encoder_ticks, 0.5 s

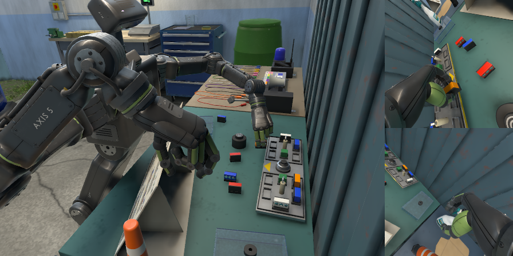R joints 108 82 -66 101 97 -93 7, 405 -417 383, 0 0 -100, 96 26 0, 35, tips 15 22 124, 24 72 125, 7 72 125, -10 40 66, -22 39 60. L joints 77 57 -87 101 97 -47 -45, 492 188 85, 20 4 -98, -21 98 0, 17, tips 15 -31 124, 23 -63 125, 6 -63 125, -10 -42 56, -22 -42 51. Torso joints 465. Base. Camera 543 -759 660, -30 83 -48, 95 31 -5
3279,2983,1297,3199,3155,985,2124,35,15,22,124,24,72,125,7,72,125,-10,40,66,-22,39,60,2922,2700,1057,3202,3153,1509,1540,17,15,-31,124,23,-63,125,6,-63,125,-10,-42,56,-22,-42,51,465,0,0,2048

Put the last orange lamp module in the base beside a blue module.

3279,2982,1297,3198,3155,984,2124,36,15,21,124,24,71,125,7,72,125,-10,41,66,-21,39,60,2959,2627,1025,3169,2801,1505,2136,2,15,-49,118,23,-54,122,5,-54,121,-11,-43,56,-21,-42,50,464,0,0,2048
